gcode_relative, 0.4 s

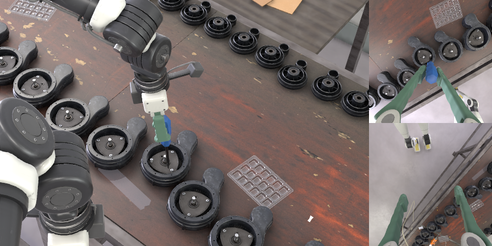R 425 85 405, 0 0 -100, 0 100 0, 124. L 585 507 204, 12 3 -99, 3 -100 -3, 23. Camera 503 -343 1241, 10 64 -77, 99 -12 3

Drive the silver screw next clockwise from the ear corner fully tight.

T1 G91 G1 X0.0 Y-0.1 Z0.0
T2 G91 G1 X0.7 Y-3.0 Z0.0 A-4.6 B0.6 C38.6 S0.0
